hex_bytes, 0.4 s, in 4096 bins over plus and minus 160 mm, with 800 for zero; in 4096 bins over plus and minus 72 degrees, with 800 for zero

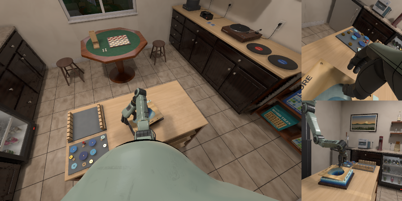R -164 852 421, 2 99 -11, -85 -4 -52, 42, tips 19 25 149, 31 86 150, 8 87 149, -13 48 79. Base. Camera 954, 0 80 59, 100 0 0

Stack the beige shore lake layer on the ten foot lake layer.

7E980183E800800800A26800800800800800800800800800800800800800800800
